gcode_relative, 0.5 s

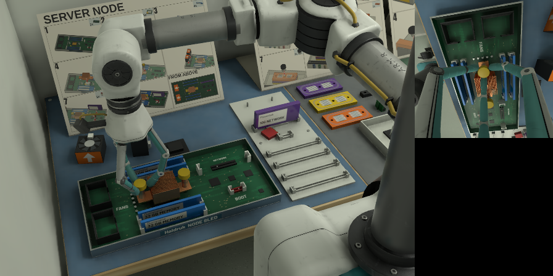R 464 184 907, 0 0 -100, 79 -61 1, 25, tips 0 -19 199, 17 9 199, -16 9 200. Camera -167 242 1575, 71 -23 -66, -33 -94 -2

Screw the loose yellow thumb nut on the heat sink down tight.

G91 G1 X0.3 Y0.5 Z0.4 A0.2 B0.0 C58.7 S24.3
